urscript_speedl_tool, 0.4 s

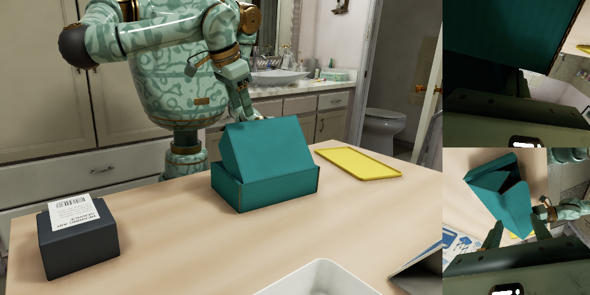R 51 143 716, 32 92 24, -38 -11 92, 57. L 197 261 780, 51 12 -85, 85 7 52, 2. Base. Camera 372, 0 33 94, 100 0 0

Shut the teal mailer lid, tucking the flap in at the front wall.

speedl(in_tool([-0.058, -0.014, 0.130, -0.15, 0.10, -0.11]), a=5) # right
rq_move(122) # right
speedl(in_tool([0.000, 0.000, 0.000, 0.00, 0.00, 0.00]), a=5) # left
rq_move(255) # left
set_base([0.000, 0.000, 0.000])
